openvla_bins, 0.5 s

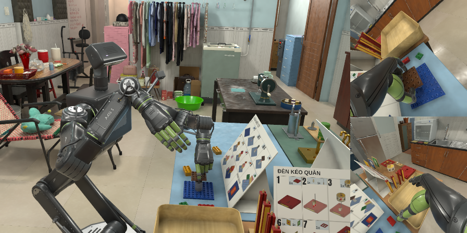R 16 64 986, 60 67 44, 30 32 -90, 96, tips 15 -12 123, 21 106 124, 4 106 125, -13 107 122, -28 104 102. L 99 249 1294, -2 93 37, 5 -37 93, 35, tips 16 -12 112, 15 -81 112, 6 -44 63, -11 -43 57, -22 -42 52. Base. Camera 739, 3 -94 -33

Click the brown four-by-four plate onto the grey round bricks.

128 128 128 128 128 128 255 128 128 128 128 128 128 128 128 128 128 128 128 128 128 128 131 140 136 124 127 140 54 127 128 128 128 128 128 128 127 128 128 128 128 128 128 127 128 128 128
